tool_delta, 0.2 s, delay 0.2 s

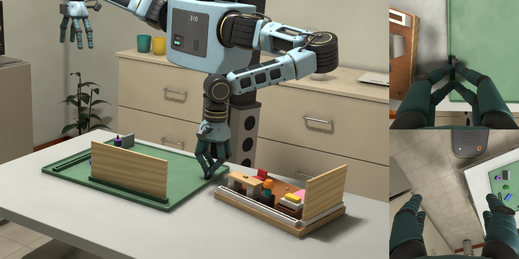R -374 283 1750, 0 100 0, 63 0 -78, 112, tips 19 -66 131, 19 66 131, -19 66 131, -19 -66 131. L 81 536 1349, 0 100 0, -87 0 49, 0, tips 19 7 131, 19 -9 132, -19 -6 130, -19 5 130. Base. Camera 577, 2 31 95, 100 -6 0

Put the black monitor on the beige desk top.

R500500500500500500500 L525454436500500437499t500485493i500523487m500517490r500482490 B500500500
